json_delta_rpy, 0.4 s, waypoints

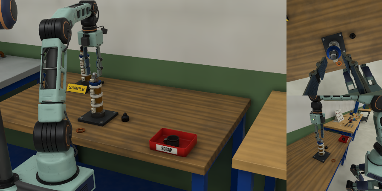R 543 161 239, 0 0 -100, -3 -100 0, 50. Base. Camera -905 -822 818, 82 42 -38, 44 -90 -4

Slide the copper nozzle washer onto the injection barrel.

{"arm": {"position": {"x": -70.7, "y": 1.9, "z": 5.1}, "rotation": {"roll": -0.1, "pitch": 0.0, "yaw": 0.9}, "grip": 0.46}, "base": {"forward": 0.0, "left": -0.3, "turn_left": 0.0}}
